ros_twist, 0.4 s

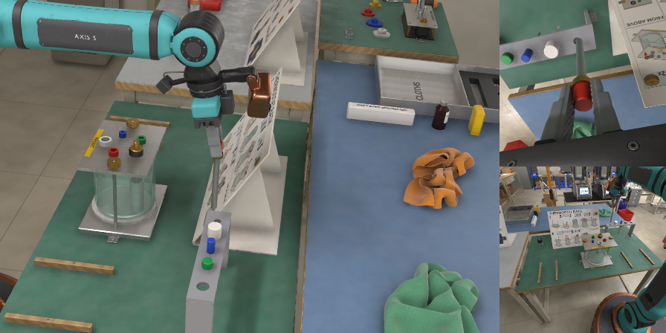R 629 -218 1078, 19 -7 -98, 33 95 0, 19. Camera 334 -1427 1841, 24 80 -54, 97 -24 7

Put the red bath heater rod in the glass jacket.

twist: {linear: {x: -0.143, y: 0.171, z: 0.071}, angular: {x: -0.01, y: -0.01, z: 0.28}}
gripper: {position: 0.009}
